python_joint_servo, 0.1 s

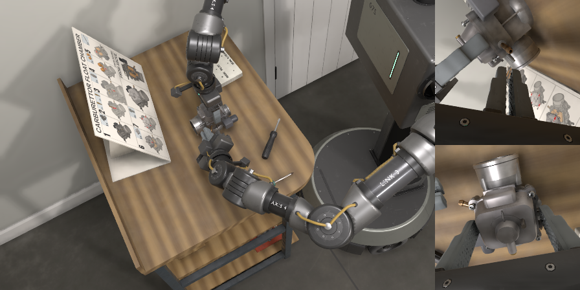R joints 103 11 -117 84 -68 15 -31, 575 -126 868, 0 0 -100, 23 -97 0, 77. L joints 64 22 -76 76 -32 19 94, 610 -48 868, 9 -93 -35, 73 30 -61, 5. Torso joints 671. Base. Camera 623 654 1989, -3 -50 -86, -96 26 -12
right.servo_j([1.801, 0.199, -2.034, 1.463, -1.182, 0.267, -0.541])
right.gripper.move(0.077)
left.servo_j([1.120, 0.376, -1.333, 1.324, -0.553, 0.339, 1.648])
left.gripper.move(0.005)
torso.move(0.671)
base.move(0.000, 0.000, 0.000)

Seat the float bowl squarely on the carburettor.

right.servo_j([1.805, 0.191, -2.034, 1.445, -1.185, 0.278, -0.551])
left.gripper.move(0.008)
